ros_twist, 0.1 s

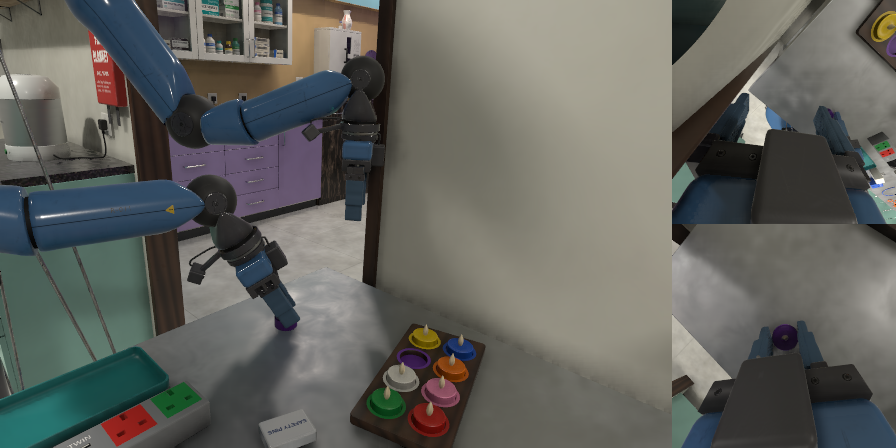R 506 52 828, 47 18 -87, 36 -93 0, 37. L 600 206 972, 0 0 -100, 0 -100 0, 94. Camera 651 -564 1197, -11 94 -32, 99 12 4

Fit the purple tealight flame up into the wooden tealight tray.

right_twist: {linear: {x: 0.000, y: 0.000, z: -0.003}, angular: {x: 0.00, y: 0.00, z: 0.00}}
right_gripper: {position: 0.027}
left_twist: {linear: {x: 0.000, y: 0.000, z: 0.000}, angular: {x: 0.00, y: 0.00, z: 0.00}}
left_gripper: {position: 0.094}
